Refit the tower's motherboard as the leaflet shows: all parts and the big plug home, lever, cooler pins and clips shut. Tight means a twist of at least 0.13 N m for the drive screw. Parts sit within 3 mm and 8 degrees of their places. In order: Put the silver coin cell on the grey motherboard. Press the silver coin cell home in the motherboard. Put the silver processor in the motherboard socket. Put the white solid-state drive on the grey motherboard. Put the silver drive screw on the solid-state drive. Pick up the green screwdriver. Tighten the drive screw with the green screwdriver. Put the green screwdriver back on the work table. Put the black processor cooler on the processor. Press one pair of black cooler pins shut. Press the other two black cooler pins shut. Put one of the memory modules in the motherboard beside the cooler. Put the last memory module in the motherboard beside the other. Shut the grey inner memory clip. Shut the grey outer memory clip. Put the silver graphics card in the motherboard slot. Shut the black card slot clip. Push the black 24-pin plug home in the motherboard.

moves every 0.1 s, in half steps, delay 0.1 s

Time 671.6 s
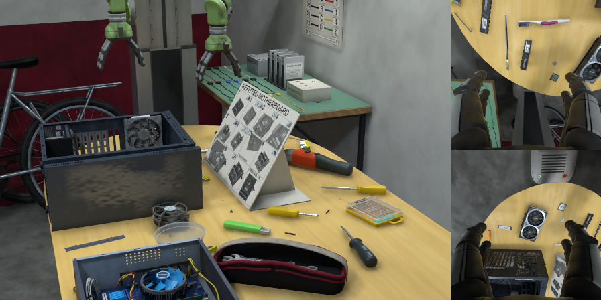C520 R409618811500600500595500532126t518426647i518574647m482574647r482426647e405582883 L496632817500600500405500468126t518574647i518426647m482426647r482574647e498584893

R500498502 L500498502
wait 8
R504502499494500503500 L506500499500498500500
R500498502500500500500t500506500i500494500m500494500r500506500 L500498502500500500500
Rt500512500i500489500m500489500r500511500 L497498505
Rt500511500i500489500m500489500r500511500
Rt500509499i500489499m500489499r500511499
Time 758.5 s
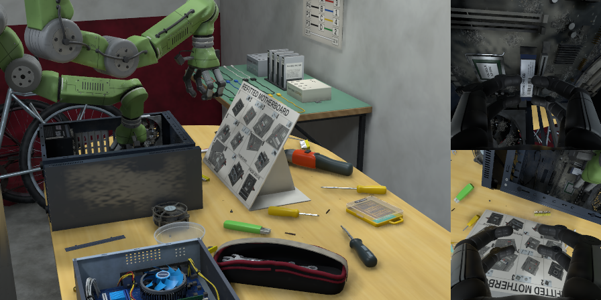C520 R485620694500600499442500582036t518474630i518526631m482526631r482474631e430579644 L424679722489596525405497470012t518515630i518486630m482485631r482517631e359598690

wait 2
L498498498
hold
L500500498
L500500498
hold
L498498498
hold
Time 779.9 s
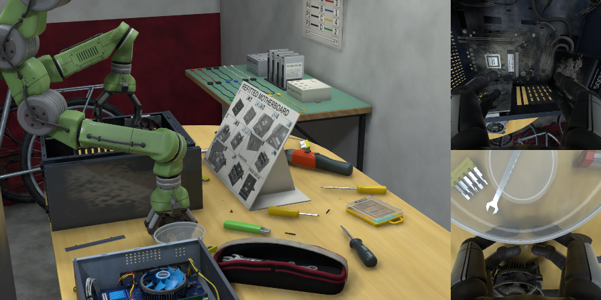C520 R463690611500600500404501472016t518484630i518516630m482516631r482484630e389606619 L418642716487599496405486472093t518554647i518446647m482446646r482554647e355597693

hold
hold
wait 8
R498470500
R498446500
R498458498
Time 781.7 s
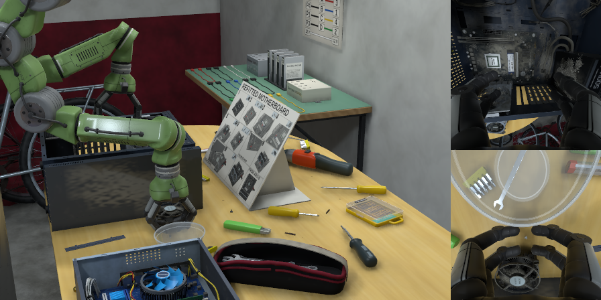C520 R463683611501600500404501472016t518484630i518516630m482516631r482484630e388604619 L418642716487599496405486472093t518554647i518446647m482446646r482554647e355597693

R498514500500502500500
R498528500498502502500
R498526500
R500518500
R498516498
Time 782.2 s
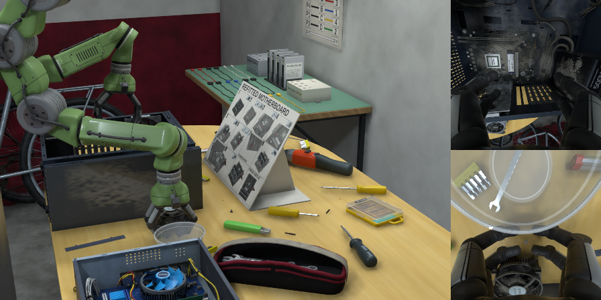C520 R463687611499600500404499473016t518484630i518516630m482516631r482484630e389606619 L418642716487599496405486472093t518554647i518446647m482446646r482554647e355597693

R498512498
R498506500
hold
hold
hold
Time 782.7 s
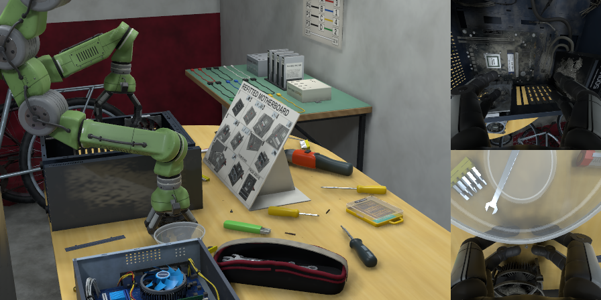C520 R463690611499600500404499473016t518484630i518516630m482516631r482484630e390606619 L418642716487599496405486472093t518554647i518446647m482446646r482554647e355597693

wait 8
R498470498
R498446498
R498458500
hold
hold
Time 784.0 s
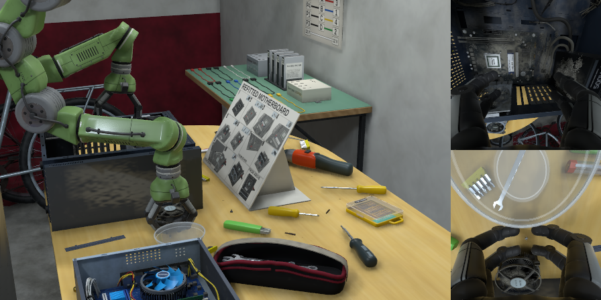C520 R463683611500600499404500473016t518484630i518516630m482516631r482484630e388605619 L418642716487599496405486472093t518554647i518446647m482446646r482554647e355597693

hold
hold
hold
hold
R500500498
hold
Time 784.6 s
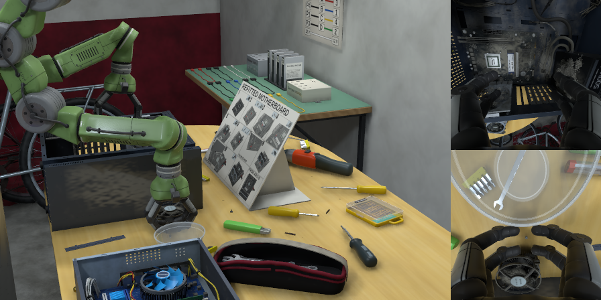C520 R463683611499600500404499473016t518484630i518516630m482516631r482484630e388605619 L418642716487599496405486472093t518554647i518446647m482446646r482554647e355597693

hold
R498498500
R498500500
R496514501
R496526499502500498500
R496526499
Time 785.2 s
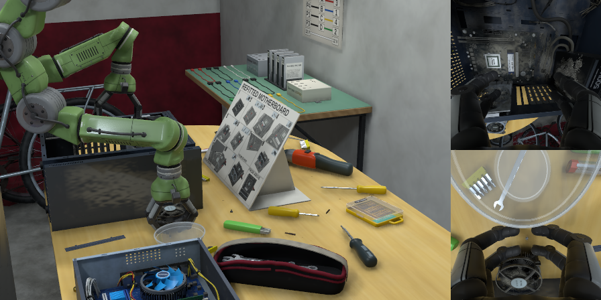C520 R464683611500600500404499473016t518484630i518516630m482516631r482484630e389605619 L418642716487599496405486472093t518554647i518446647m482446646r482554647e355597693

R498518498
R498514500
R498512500
hold
hold
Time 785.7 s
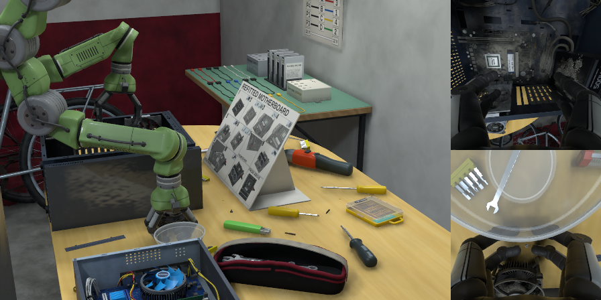C520 R463690611500600500404500473016t518484630i518516630m482516631r482484630e389606619 L418642716487599496405486472093t518554647i518446647m482446646r482554647e355597693

hold
hold
hold
hold
hold
R498500498
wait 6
R498470500
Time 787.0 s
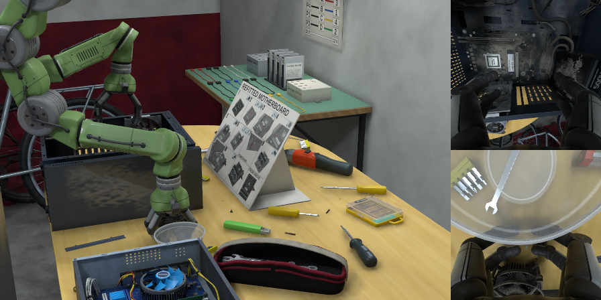C520 R463690611500600500404500473016t518484630i518516630m482516631r482484630e389606619 L418642716487599496405486472093t518554647i518446647m482446646r482554647e355597693

R498444500
R498458498
hold
hold
hold
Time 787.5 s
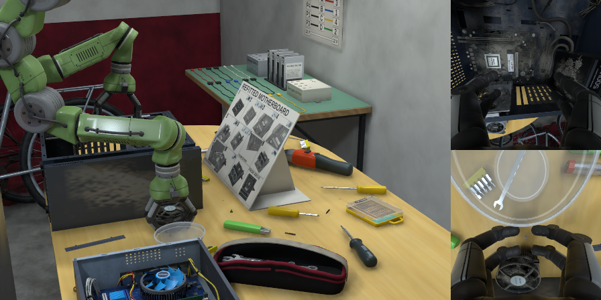C520 R463682611501600500404501473016t518484630i518516630m482516631r482484630e388605619 L418642716487599496405486472093t518554647i518446647m482446646r482554647e355597693

R498514502
R497528505
R496528503
R496522501500500500500
R498516500
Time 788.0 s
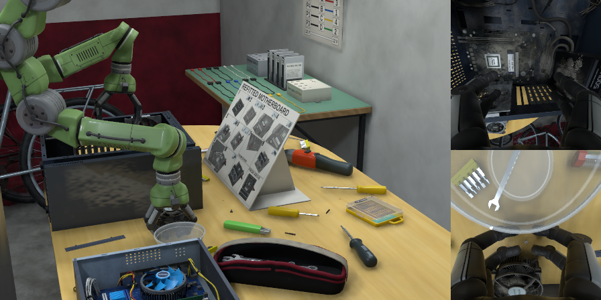C520 R463688612500600500404500473016t518484630i518516630m482516631r482484630e389606619 L418642716487599496405486472093t518554647i518446647m482446646r482554647e355597693

R498512500
hold
hold
R498498500500500500500
hold
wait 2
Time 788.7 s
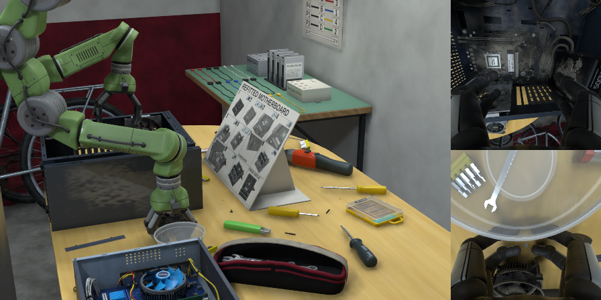C520 R463690612500600500404500473016t518484630i518516630m482516631r482484630e389606619 L418642716487599496405486472093t518554647i518446647m482446646r482554647e355597693

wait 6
R498470498
R498446498
R498460500
R498486500
hold
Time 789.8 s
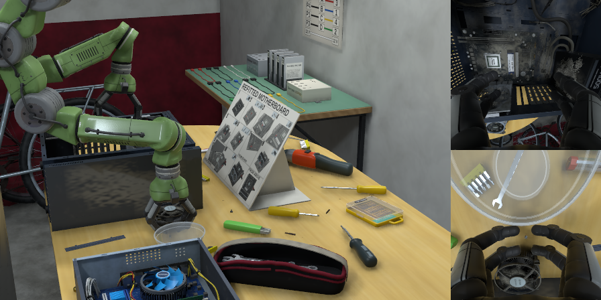C520 R463683612500600500404500473016t518484630i518516630m482516631r482484630e388605619 L418642716487599496405486472093t518554647i518446647m482446646r482554647e355597693

hold
R500514498
R499528496
R498526498
R498520498
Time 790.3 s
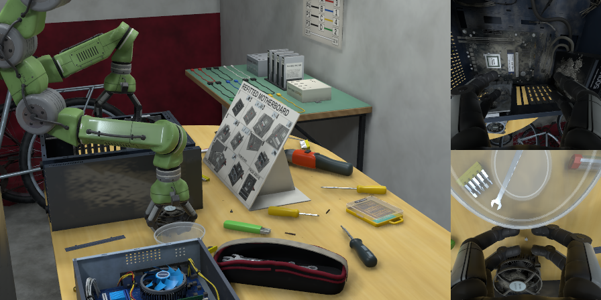C520 R463686612500600500404500473016t518484630i518516630m482516631r482484630e389606619 L418642716487599496405486472093t518554647i518446647m482446646r482554647e355597693

R500514498
R498512500
R496506501
hold
hold
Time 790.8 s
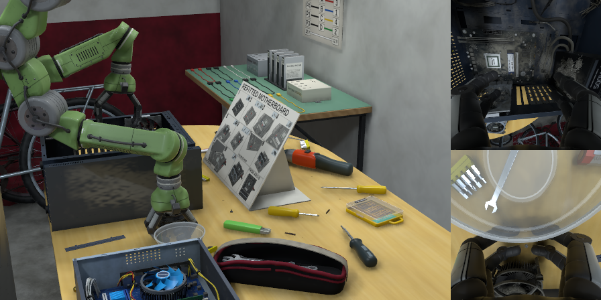C520 R463690612500600500404500473016t518484630i518516630m482516631r482484630e389606619 L418642716487599496405486472093t518554647i518446647m482446646r482554647e355597693

hold
hold
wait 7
R498470498
R498446498
R498460500
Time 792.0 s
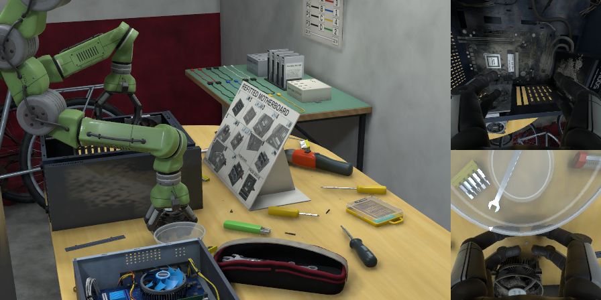C520 R463688611500600500404500473016t518484630i518516630m482516631r482484630e389606619 L418642716487599496405486472093t518554647i518446647m482446646r482554647e355597693

R498486500
hold
hold
R498508500
R498518500
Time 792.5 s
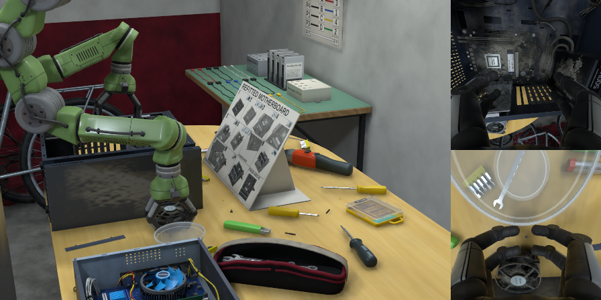C520 R463683612500600500404500473016t518484630i518516630m482516631r482484630e388605619 L418642716487599496405486472093t518554647i518446647m482446646r482554647e355597693

R498520500
R496518499
R496512499
hold
hold
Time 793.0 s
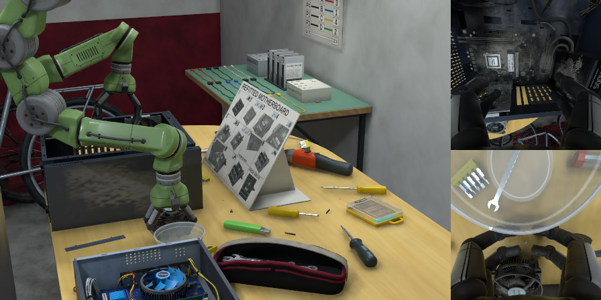C520 R463687612500600500404500473016t518484630i518516630m482516631r482484630e389606619 L418642716487599496405486472093t518554647i518446647m482446646r482554647e355597693

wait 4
R500504498500498500500
R500510498
R500512498
R498510498
hold
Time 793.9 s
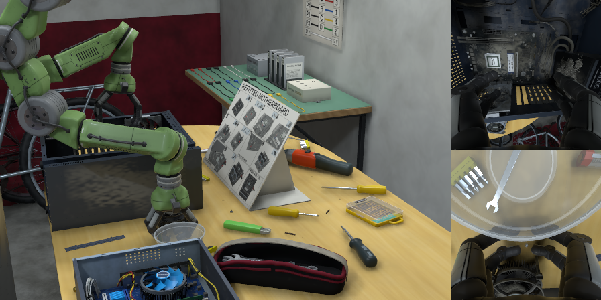C520 R463690611499600500404499472016t518484630i518516630m482516631r482484630e389606619 L418642716487599496405486472093t518554647i518446647m482446646r482554647e355597693

hold
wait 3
Rt500506500i500495500m500495500r500505500
hold
Ri500495500m500495500
Rt500503500i500495500m500495500r500505500
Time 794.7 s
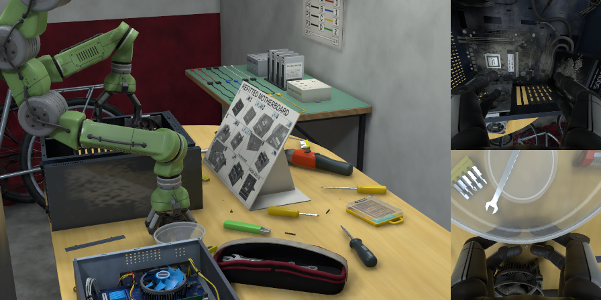C520 R463690611500600500404500472009t518488630i518513631m482513631r482487630e390607619 L418642716487599496405486472093t518554647i518446647m482446646r482554647e355597693

Rt500503500i500495500m500495500r500505500
Ri500495500m500495500r500505500
Rt500503500i500495500m500495500r500505500
Rt500504500m500499499r500500499
Rt500500499i500499499m500498498r500502498
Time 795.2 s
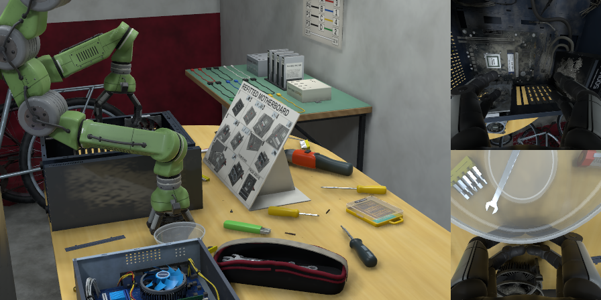C520 R463690611500600500404500472000t518492630i518507631m482508632r482492631e390606619 L418642716487599496405486472093t518554647i518446647m482446646r482554647e355597693

Rt500500499i500497498m500496497r500504497
hold
Rt500501499
hold
R498496498
R498490498
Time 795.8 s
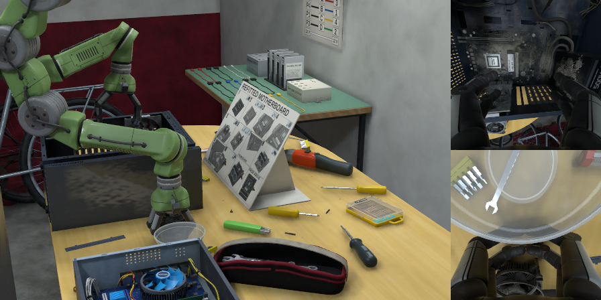C520 R463690611500600500404500472000t518492630i518505630m482508631r482492631e390607619 L418642716487599496405486472093t518554647i518446647m482446646r482554647e355597693

R498484500
R498484500
R498484500
R498484500
R498486500
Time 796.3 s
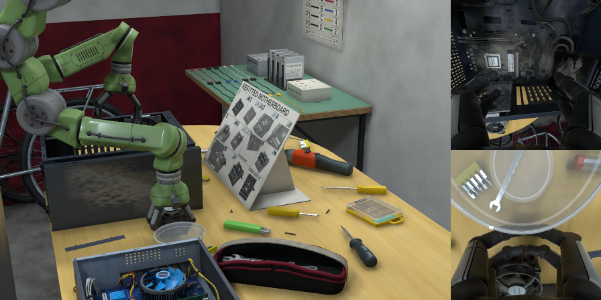C520 R463687611500600500404500472000t518492630i518505630m482508631r482492631e389606619 L418642716487599496405486472093t518554647i518446647m482446646r482554647e355597693

hold
hold
R498500498
hold
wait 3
R500484500 L470472536501510494500
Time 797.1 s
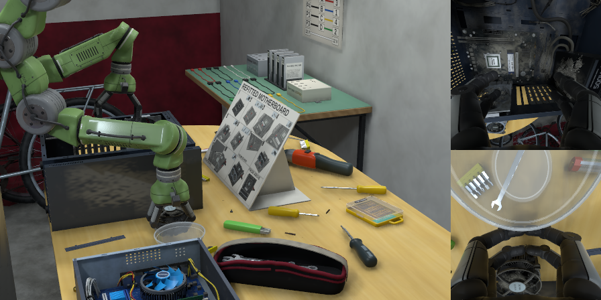C520 R463685611500600500404500472000t518492630i518505630m482508631r482492631e389605619 L418642716487599496405486472093t518554647i518446647m482446646r482554647e355597693

R502468502502500502500 L441448571500522490500
R505462505505500503500 L428450588500524490500
R512460508505500503500 L427466596501524492500
R520456511507500505500 L430478600501524494500
R527452516510500508500 L430484601503522493500
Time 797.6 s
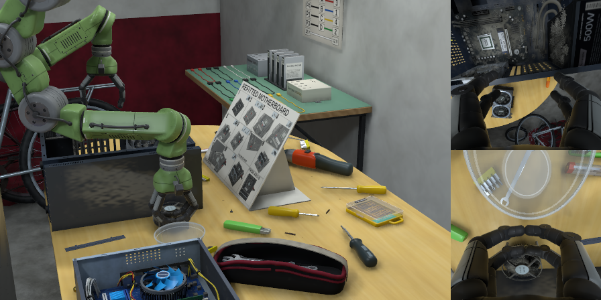C520 R465676613498600503404499472000t518492630i518505630m482508631r482492631e390604619 L403632737495600498401495491093t518554647i518446647m482446646r482554647e346593696

R539442524512500512500 L430490601503522493500
R549430536513500514500 L433492595503520493500
R552420554510500512500 L457494558504512497500
R549416569506498509500 L483496519
R538418581499498504500
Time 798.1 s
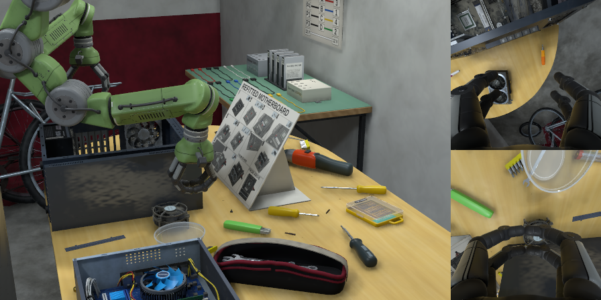C520 R477658624488598512405492471000t518492630i518505630m482508631r482492631e406600617 L388630758500600499400500506093t518554647i518446647m482446646r482554647e342592702

R526422591489500498500
R510430602484500493500 L498500498500500500500
R495438609484500491500
R475452610486500492500
R458466609489500494500
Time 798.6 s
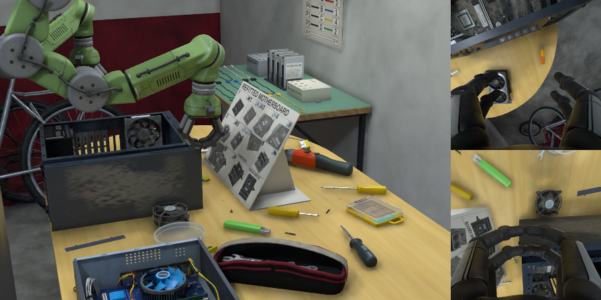C520 R481639650492600500404492472000t518492630i518505630m482508631r482492631e415593623 L388630758500600500400500506093t518554647i518446647m482446646r482554647e342591702

R441482602491500495500
R427496596
R418508589
R413518584
R408526579
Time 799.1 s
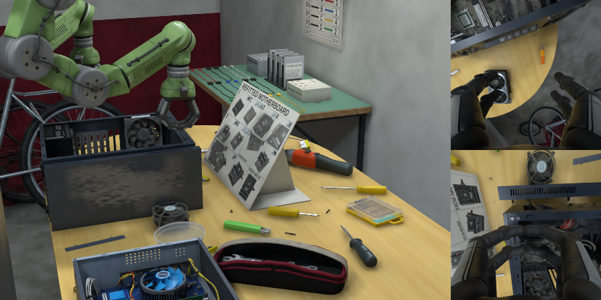C520 R466637675495600494404494472000t518492630i518505630m482508631r482492631e413593629 L388630759500600500400500506093t518554647i518446647m482446646r482554647e342591702

R408532575
R409542573501500504500
R411548570
R417556569501500504500
R423566568501500504500
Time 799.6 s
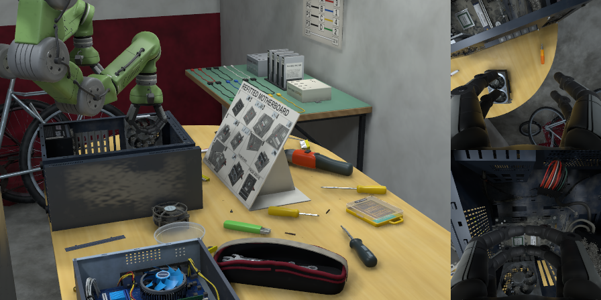C520 R439648698494600493404492472000t518492630i518505630m482508631r482492631e409600634 L388630759500600500400500506093t518554647i518446647m482446646r482554647e342591702

R434570566501502506500
R446570562501502506500
R463564553501500504500
R479556544
R492548536
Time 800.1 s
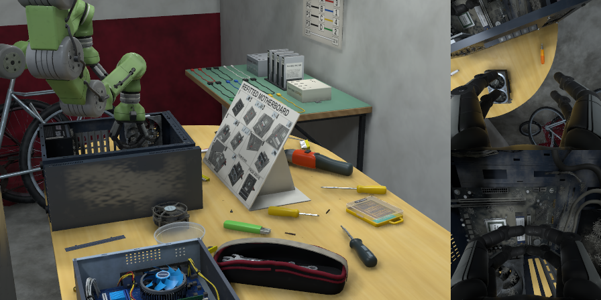C520 R424667715491599490404489473000t518492630i518505630m482508631r482492631e408605646 L388630759500600500400500506093t518554647i518446647m482446646r482554647e342591702

R499540529
R502534522
R503530518502500502500e504502510 Le492456491
R502528512
R499526508
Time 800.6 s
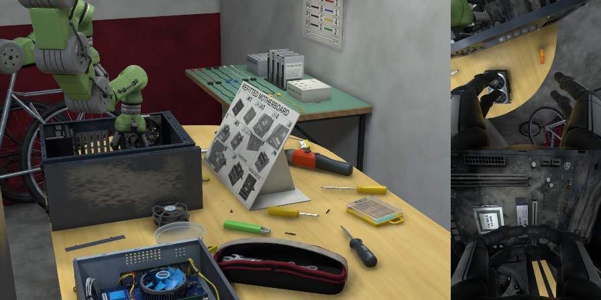C520 R423677723490599491405488473000t518492630i518505630m482508631r482492631e410605654 L388630759500600500400500506093t518554647i518446647m482446646r482554647e341588701

R498516502
hold
hold
hold
R500500498
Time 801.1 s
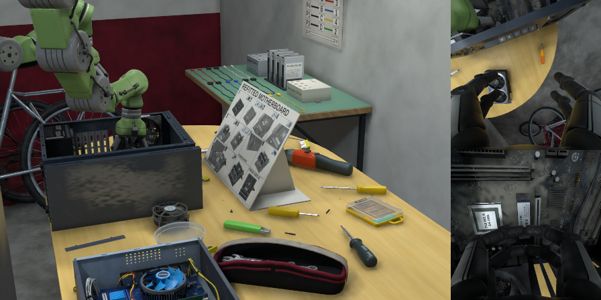C520 R423680724490599491405488473000t518492630i518505630m482508631r482492631e410605655 L388630759500600500400500506093t518554647i518446647m482446646r482554647e341586701

hold
hold
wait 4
R501498496 L501498496
hold
hold
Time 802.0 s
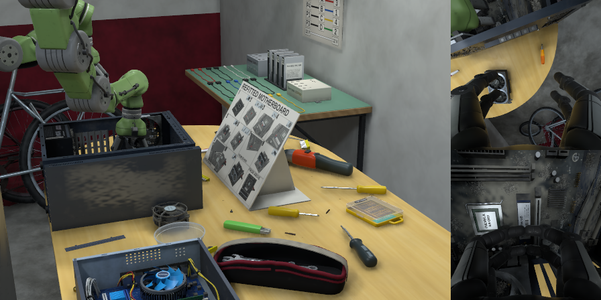C520 R423680724490599491405488473000t518492630i518505630m482508631r482492631e410605655 L388630759500600500400500506093t518554647i518446647m482446646r482554647e341586701

hold
R500502498
R502506498502502502500
R502506498
R500506498500500500500
R500504498
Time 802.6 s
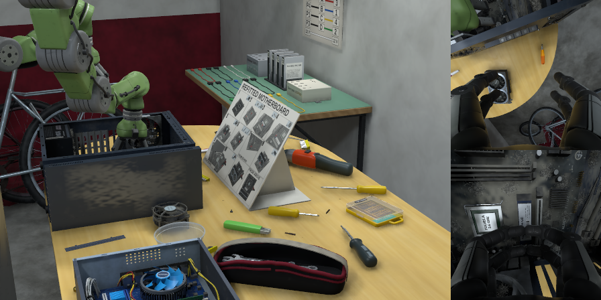C520 R424681723489599492404488473000t518492630i518505630m482508631r482492631e410605655 L388630758500600500400500506093t518554647i518446647m482446646r482554647e341586701

R500502498
R500502498
hold
hold
hold
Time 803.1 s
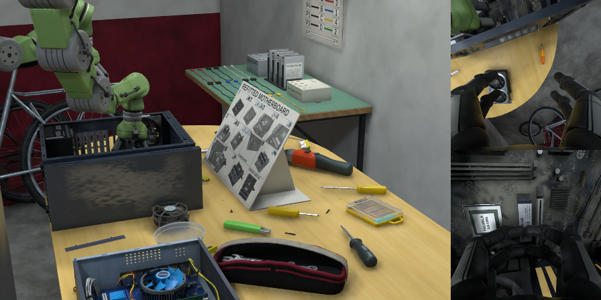C520 R424682723490599492404488473000t518492630i518505630m482508631r482492631e410605655 L388630758500600500400500506093t518554647i518446647m482446646r482554647e341586701

R502500498
hold
hold
R502500498
hold
hold
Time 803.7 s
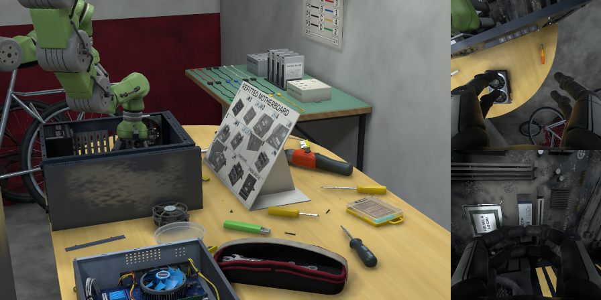C520 R424682723490599492404488473000t518492630i518505630m482508631r482492631e410605655 L388630758500600500400500506093t518554647i518446647m482446646r482554647e341586701

hold
R500500498
hold
hold
Rt500500499i500499499m500496498r500503499
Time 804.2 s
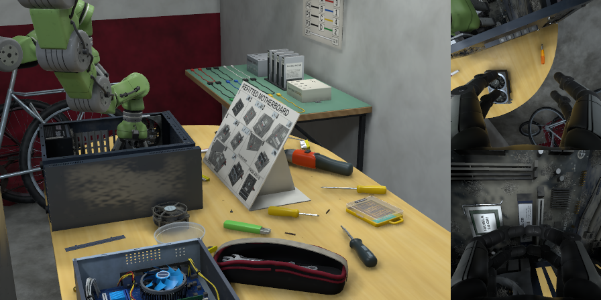C520 R424682724490599492404488473000t518492630i518505630m482508631r482492631e410605655 L388630758500600500400500506093t518554647i518446647m482446646r482554647e341586701

Rt500497500i500503499m500500498r500499499
Rt500494501i500508500m500505499r500494500
Rt500494501i500509501m500507500r500493500
Ri500507501r500492501
Rr500493501
